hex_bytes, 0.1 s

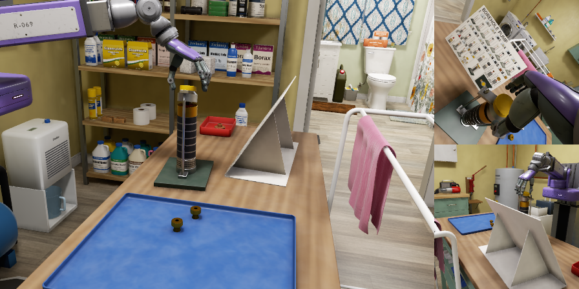R -70 224 1096, 1 100 -9, 100 0 5, 74, tips 16 3 122, 21 92 122, 4 93 123, -12 92 119, -28 92 103. Base. Camera 503, 2 34 94, 100 -5 0

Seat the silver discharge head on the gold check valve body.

7A77EF7A680F78C85D32E800800800800800800800800800800800800800800800800800800
